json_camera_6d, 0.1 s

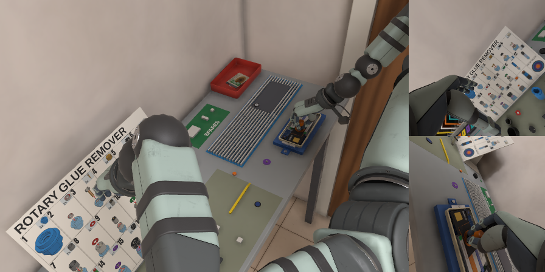R 307 -32 1168, 4 61 79, -99 -9 11, 0, tips 13 33 104, 20 44 105, 5 45 104, -8 35 50. L -137 117 679, 11 70 71, 83 32 -45, 81, tips 13 10 103, 18 -89 104, 3 -89 105, -11 -90 102. Base. Camera 879, -11 -69 -71
{"right": {"position": [0.307, -0.032, 1.168], "rotation": [-0.137, 0.789, -0.599, -0.990, -0.086, 0.113], "gripper": 0.000, "thumb": [0.013, 0.033, 0.104], "index": [0.020, 0.044, 0.105], "middle": [0.005, 0.045, 0.104], "ring": [-0.008, 0.035, 0.050]}, "left": {"position": [-0.137, 0.117, 0.679], "rotation": [0.540, -0.642, 0.544, 0.834, 0.322, -0.448], "gripper": 0.081, "thumb": [0.013, 0.010, 0.103], "index": [0.018, -0.089, 0.104], "middle": [0.003, -0.089, 0.105], "ring": [-0.011, -0.090, 0.102]}, "base": [0.000, 0.000, 0.000]}

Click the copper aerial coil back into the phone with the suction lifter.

{"right": {"position": [0.309, -0.033, 1.169], "rotation": [-0.138, 0.790, -0.598, -0.990, -0.084, 0.117], "gripper": 0.000, "thumb": [0.013, 0.039, 0.102], "index": [0.019, 0.038, 0.103], "middle": [0.005, 0.040, 0.103], "ring": [-0.008, 0.035, 0.050]}, "left": {"position": [-0.136, 0.116, 0.678], "rotation": [0.540, -0.642, 0.544, 0.834, 0.323, -0.447], "gripper": 0.081, "thumb": [0.013, 0.010, 0.103], "index": [0.018, -0.089, 0.104], "middle": [0.003, -0.089, 0.105], "ring": [-0.011, -0.090, 0.102]}, "base": [0.000, 0.000, 0.000]}
